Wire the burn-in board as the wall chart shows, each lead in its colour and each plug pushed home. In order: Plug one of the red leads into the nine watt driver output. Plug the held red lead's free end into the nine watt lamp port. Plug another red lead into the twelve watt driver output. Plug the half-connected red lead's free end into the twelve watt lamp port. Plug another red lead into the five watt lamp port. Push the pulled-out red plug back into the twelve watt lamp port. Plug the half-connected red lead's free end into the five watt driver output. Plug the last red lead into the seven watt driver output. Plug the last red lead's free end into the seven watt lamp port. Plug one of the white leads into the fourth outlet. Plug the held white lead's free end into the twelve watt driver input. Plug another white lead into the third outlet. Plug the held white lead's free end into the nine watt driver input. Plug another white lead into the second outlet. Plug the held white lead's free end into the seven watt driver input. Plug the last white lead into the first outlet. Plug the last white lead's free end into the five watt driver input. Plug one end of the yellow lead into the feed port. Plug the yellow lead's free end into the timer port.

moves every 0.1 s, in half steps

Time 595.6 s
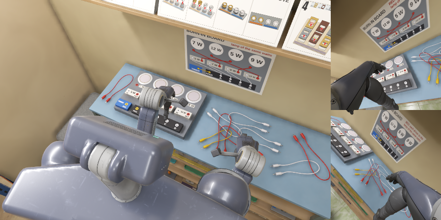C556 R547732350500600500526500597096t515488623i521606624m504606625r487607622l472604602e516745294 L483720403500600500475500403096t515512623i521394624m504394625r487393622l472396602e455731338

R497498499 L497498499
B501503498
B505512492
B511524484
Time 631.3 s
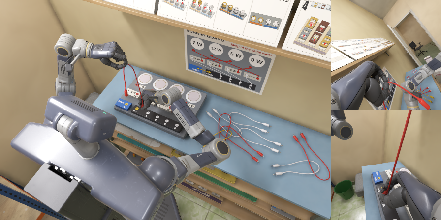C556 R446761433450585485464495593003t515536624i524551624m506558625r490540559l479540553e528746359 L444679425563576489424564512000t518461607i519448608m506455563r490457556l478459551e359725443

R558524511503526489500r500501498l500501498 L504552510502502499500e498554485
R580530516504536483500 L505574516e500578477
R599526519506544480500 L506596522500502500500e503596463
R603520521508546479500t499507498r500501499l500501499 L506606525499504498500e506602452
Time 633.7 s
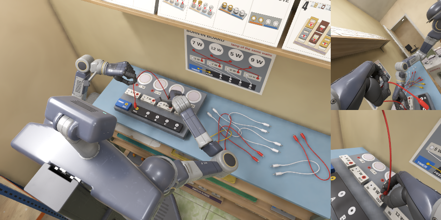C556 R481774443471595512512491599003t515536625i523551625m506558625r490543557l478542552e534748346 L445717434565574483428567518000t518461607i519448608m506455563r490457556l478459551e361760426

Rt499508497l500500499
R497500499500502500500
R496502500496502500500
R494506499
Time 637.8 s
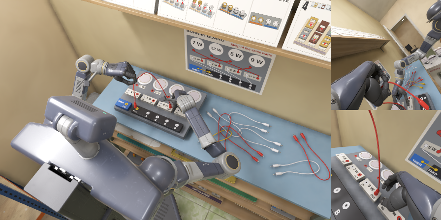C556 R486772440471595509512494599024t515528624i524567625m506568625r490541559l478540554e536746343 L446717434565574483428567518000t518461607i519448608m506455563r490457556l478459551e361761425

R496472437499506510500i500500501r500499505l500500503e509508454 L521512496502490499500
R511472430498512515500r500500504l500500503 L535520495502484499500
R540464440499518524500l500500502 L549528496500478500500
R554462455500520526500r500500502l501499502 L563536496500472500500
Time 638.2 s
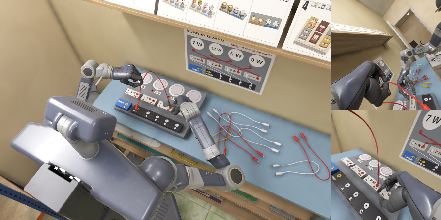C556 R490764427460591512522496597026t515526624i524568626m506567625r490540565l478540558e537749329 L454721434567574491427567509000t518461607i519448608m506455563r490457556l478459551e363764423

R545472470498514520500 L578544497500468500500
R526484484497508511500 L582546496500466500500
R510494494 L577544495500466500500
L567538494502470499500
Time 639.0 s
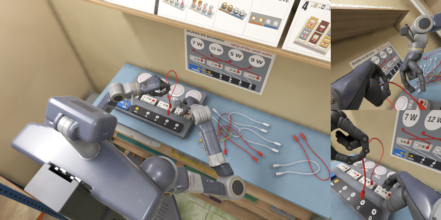C556 R496760423453587515530500596026t515526624i524567626m506567625r490540566l479539559e537751323 L481737434565574517429567481000t518461607i519448608m506455563r490457556l478459551e377774414

L504502500500498500500
hold
hold
hold
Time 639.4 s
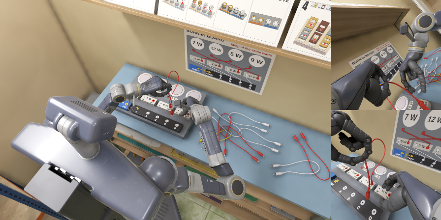C556 R496760423453587515530500596026t515526624i524567626m506567625r490540566l479539559e537751323 L482737434565574518429567480000t518461607i519448608m506455563r490457556l478459551e378774413

hold
hold
L496500500
hold
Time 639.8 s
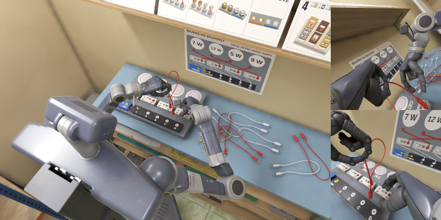C556 R496760423453587515530500596026t515526624i524567626m506567625r490540566l479539559e537751323 L482737434565574518429567480000t518461607i519448608m506455563r490457556l478459551e378774413

hold
hold
hold
hold
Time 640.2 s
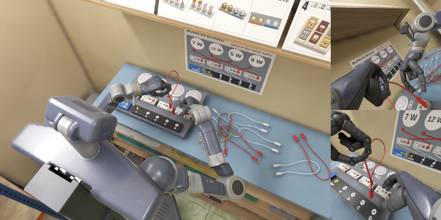C556 R496760423453587515530500596026t515526624i524567626m506567625r490540566l479539559e537751323 L481737434565574518429567480000t518461607i519448608m506455563r490457556l478459551e377774413

hold
R491500496490500499500t500501500i500498500e512478516
R481500493480500498500t501506499i499496499m500497499r500500499l500500499
R480500494475502497500t500501500i500498500m500499500r499500500l500500501
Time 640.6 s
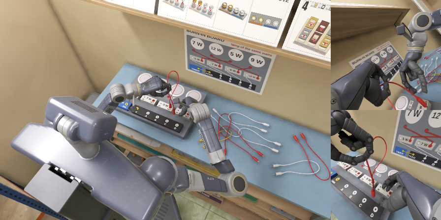C556 R494761422453588508530507595023t515528624i524566625m506567625r490540566l479539559e539747326 L481737434565574518429567480000t518461607i519448608m506455563r490457556l478459551e377774413

R481502495477502498500i500501500l500500501
R488500496487500498500r500500501
R495498496
hold
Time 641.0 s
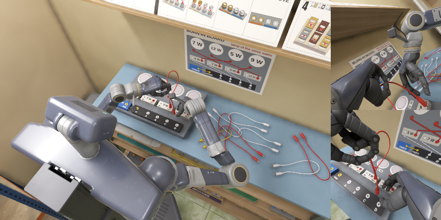C556 R492761421454589499531517594023t515528624i524566625m506566625r490540566l479539560e541742332 L481737435565574518429567480000t518461607i519448608m506455563r490457556l478459551e378774413

hold
hold
hold
R497500499
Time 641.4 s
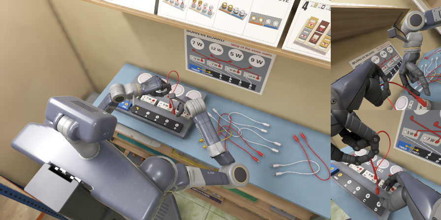C556 R492761421454589499530517594024t515528624i524567625m506566625r490540566l479539560e541743332 L481737434565574518429567480000t518461607i519448608m506455563r490457556l478459551e378774413

R497500499
R497500499
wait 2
R496498500499500498500t500502500i500499500m500499500r500500499
R490498504500500496500t501506499i500497499m500497499r500500498l500500498
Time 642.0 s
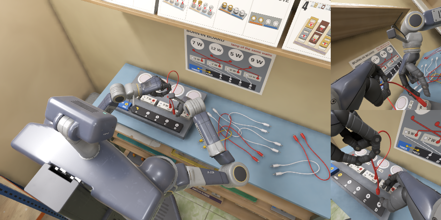C556 R491761421455589498531517594022t515529624i524566625m506566625r490540566l479539560e541742333 L481737434565574518429567480000t518461607i519448608m506455563r490457556l478459551e378774413

R483498506t500501500i500499500m500499500r500500499l501500500
R476500508t500505499i500497499m500498499r500500499l500500499
R477500505t500499500i500501500m500501500r500500501l500500501
R483500503t500504499i500498499m500498499r500500499l500500499
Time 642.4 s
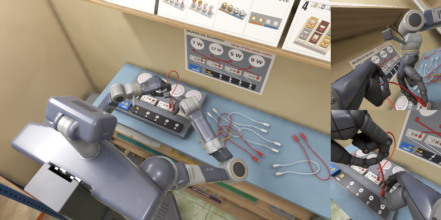C556 R487761423456590499531517594017t515532623i524564625m506564624r490540565l478539559e540742336 L481737435565574518429567480000t518461607i519448608m506455563r490457556l478459551e378774413

R491500501t501508498i499497499m500496499r500500497l501500497
Rt501509498i499495499m500495499
Rr500500497
Rt499492503i501505502m500501502r500500503l500500503
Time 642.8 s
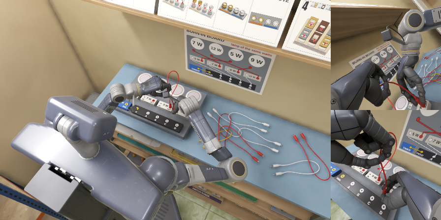C556 R486761423456590499531517594008t516538622i523561624m506560624r490540562l479539556e540742337 L481737435565574518429567480000t518461607i519448608m506455563r490457556l478459551e378774413

Rt499496501i500503501m500502501l500500503
Rt500504499i500498500m500498500r500501500l500501500
Rt501512496i499493498m500494498r500500497l500500497
Rt500500501i500498500m500498500r500500501l500500501
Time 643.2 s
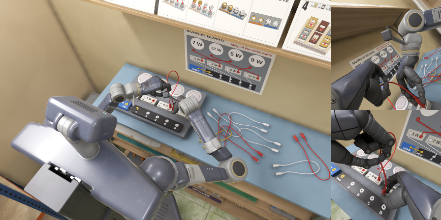C556 R486761423456590499531517594007t516538622i523561625m506559624r490540563l479540557e540742337 L481737435565574518429567480000t518461607i519448608m506455563r490457556l478459551e378774413

Rt499495502i500502501m500501501
Rt500501500i500499500m500499500r500500502l500500502
Rt501509498i500495499m500496499r500501498l500500498
Rt501511496i500494498m500494498r500500497l501500497
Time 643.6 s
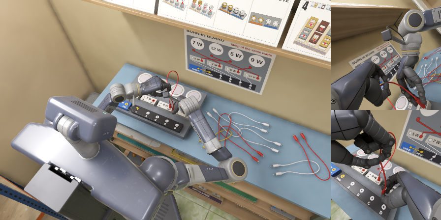C556 R486761423456590499531517594006t515538623i524561625m506558625r490540564l479539558e540742337 L481737435565574518429567480000t518461607i519448608m506455563r490457556l478459551e378774413

Rt501509497r500500497
Ri499494498m500495498r500500497l501501498
Rr500500497l500500498
Rl500500498
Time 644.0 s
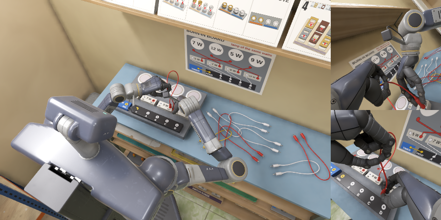C556 R486761423456590499531517594005t516539623i524561625m506557624r491540561l479540555e540742337 L481737435565574518429567480000t518461607i519448608m506455563r490457556l478459551e378774413

Rr500500497l500500498
hold
Rr499501498l500501498
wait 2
Rr500501499l500501499
hold
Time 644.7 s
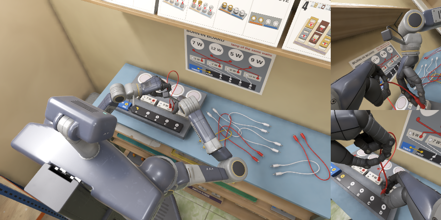C556 R486761423456590499531517594005t516539623i524561625m506557624r490541557l478541552e540742337 L481737435565574518429567480000t518461607i519448608m506455563r490457556l478459551e377774413

Lt501494496i501505496m500500501r499500501l500500501
Rr500501499 Lt500502499i500495499m500500504r500500503l500500503
Lt499512500i498486500m500501509r500502508l501502507
Lt500514499i498483500m500501509r500502506l501502505
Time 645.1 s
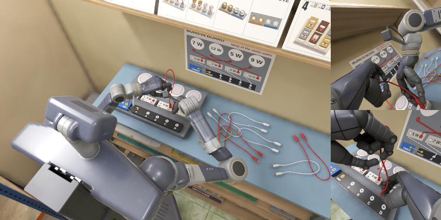C556 R486761423456590499531517594004t516539623i524561625m506556624r490542556l478542551e540742337 L481737435565574518429567480005t517467607i518439608m507456569r490459561l479460556e378774413

Lt499512500r500501503
Lt500506500m500500503r500500502l500500502
Rt501508497i498493498m500499499r500501499 Lt500502500i500499500r500500502
Lr500500502l500500502
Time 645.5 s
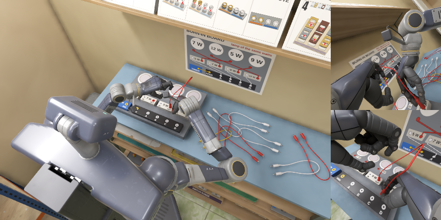C556 R486761423456590499531517594004t516539623i524561625m506555624r490543556l478542551e540742337 L481737435565574518429567480017t517476606i517430608m506456574r490459564l479460558e378774413

L492496495r500500502
L484492493
R498502501502498499500 L464482492
R501508506505496497500 L443472488500498500500e474494504
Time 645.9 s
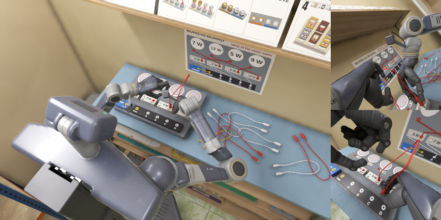C556 R487762423456590499530516594004t516539623i523561625m506556623r490543556l478542551e540742337 L477735434565574518429567480017t517476606i517431608m506456574r490459566l478461559e376775413

R507514519513490490500 L430474496499496506500e468494506
R514518538521482485500 L422486511498494508500e465492500
R525516560524478483500 L412496529497490511500
R535508575524480483500e496494524 L399504541495488515500
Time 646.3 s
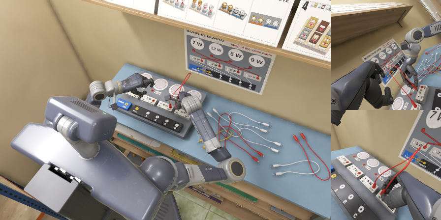C556 R492766435466594508517498599004t515539623i523561625m506556623r490543556l478542551e539744337 L457732437558578521426562474017t517476606i517431608m506456574r490459566l478461559e368774412

R539502579518486487500e497486533 L388506548493486516500
R539502575509494492500e495486541 L384506548492484517500
R532512560505498497500e492494533 L382506549492484517500
R522528540 L383506551492484517500
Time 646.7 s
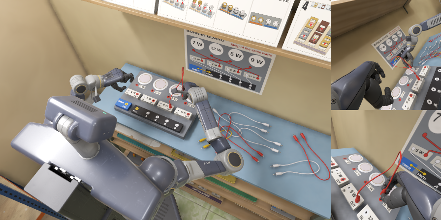C556 R499767449471595512512492599004t515539623i523561625m506556623r490543556l478542551e538741345 L434734447548585522423553463017t517476606i517431608m506456574r490459566l478461559e357772410

R513540520 L383506551492484517500
R503548505 L382506549492484517500
R499544498 L390506547491486515500e454474498
R499532498t501508498i499492498m500499501 L401506542492488514500
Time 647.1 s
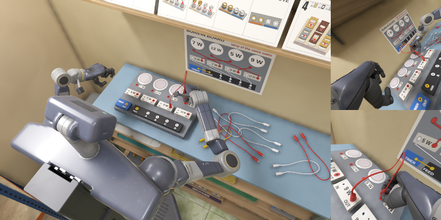C556 R501777452471595512512491599004t515539623i523561625m506556623r490543556l478542551e535746345 L408736458535591521423541451017t517476606i517431608m506456574r490459566l478461559e347767408

R499516498 L425504530495490510500
R501506497 L453502519495492508500
Rt501509497i499491497m500498499 L477500509
hold
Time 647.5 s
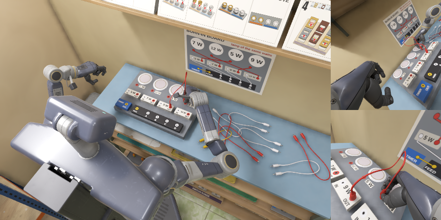C556 R501780452471595512512491599004t515539623i524560625m506556625r490543556l478542551e534747345 L396737464528594520424535445017t517476606i517431608m506456574r490459566l478461559e343764408

L499498498
hold
R499498498
Rt503510497
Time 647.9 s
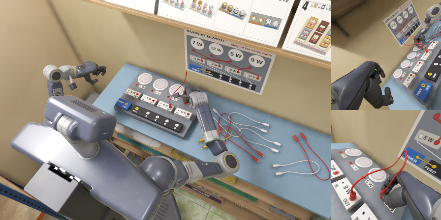C556 R501780452471595512512491599004t514539623i524560625m506556624r490543556l478542551e534747345 L396737464528594520424534445017t517476606i517431608m506456574r490459566l478461559e342764408

hold
R501498497 L502498496
hold
hold
R501498497
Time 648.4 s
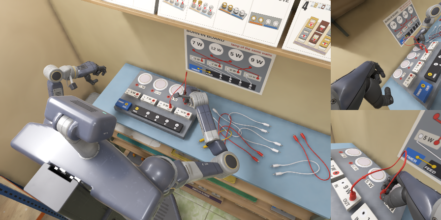C556 R501780452471595512512491599003t515539623i524560625m506555624r490543556l478542551e534747345 L396737464528594520424534445017t517476606i517431608m506456574r490459566l478461559e342764408

R501498494499500491500
R500502493498500482500
R500504493499500484500
R501506494500502488500
